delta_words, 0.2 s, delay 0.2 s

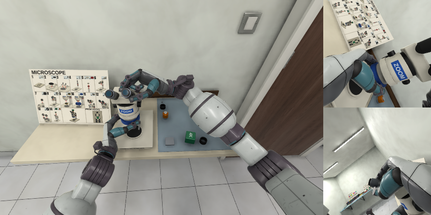R -115 289 385, -59 5 -80, -72 -47 51, 15, tips 23 34 153, 23 82 155, 9 56 79. L -150 483 440, 69 2 73, 72 -17 -67, 86, tips 20 -12 156, 34 -114 157, 9 -121 155. Base. Head -3 43. Camera 1351, 0 68 73, 100 0 0

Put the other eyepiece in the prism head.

R down 4 away 4 close 15t500509498i500492498m500500500 L right 0 close 15t501491501i499509501m500501500 B500500500
